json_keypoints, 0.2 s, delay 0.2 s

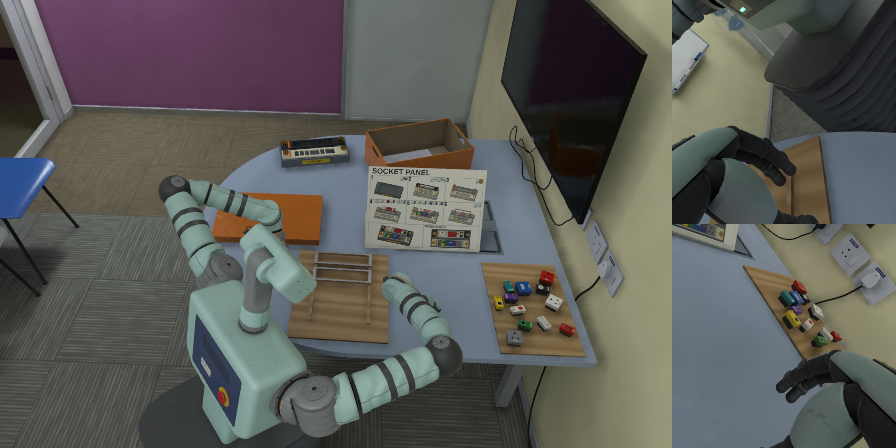R 590 -70 108, 0 0 -100, 94 -35 0, 56, tips 13 5 105, 20 73 105, 5 74 106. L 319 300 131, 0 0 -100, 17 99 -1, 37, tips 13 -14 104, 20 -64 106, 5 -64 105. Base. Camera -219 -714 1419, 44 59 -68, 81 -59 2
{"right": {"points": [590.0, -69.8, 227.5, 554.5, -56.3, 107.5, 625.9, -82.7, 107.5], "thumb": [12.7, 4.8, 105.0], "index": [19.9, 73.3, 105.4], "middle": [5.2, 73.9, 105.6]}, "left": {"points": [318.9, 300.3, 251.1, 323.5, 328.0, 131.0, 313.7, 271.5, 131.3], "thumb": [13.1, -14.3, 104.3], "index": [20.1, -64.1, 105.6], "middle": [5.4, -64.4, 105.4]}, "base": [0.0, 0.0, 0.000]}

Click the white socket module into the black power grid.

{"right": {"points": [591.0, -70.9, 226.7, 555.3, -57.2, 106.7, 626.9, -83.7, 106.6], "thumb": [12.8, 4.6, 105.0], "middle": [5.1, 74.1, 105.6]}, "left": {"points": [319.9, 298.9, 251.2, 324.4, 326.9, 131.1, 314.5, 270.0, 131.4], "thumb": [13.5, -14.0, 104.1], "index": [20.1, -64.1, 105.7], "middle": [5.7, -64.0, 105.4]}, "base": [83.0, -83.4, 0.087]}
